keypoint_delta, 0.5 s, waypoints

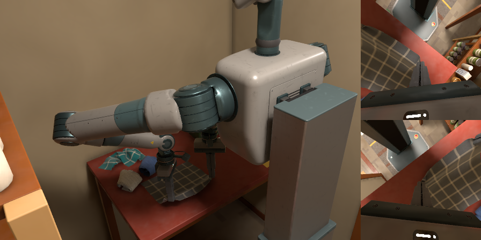R 72 910 1078, 3 99 -14, -98 5 18, 2. L -103 910 947, 3 99 -14, -19 -13 -97, 2. Base. Camera 980, -4 50 86, 100 7 0

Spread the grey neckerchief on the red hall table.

R522543457492503523500501521 L522543456497504528495500520 B500499500
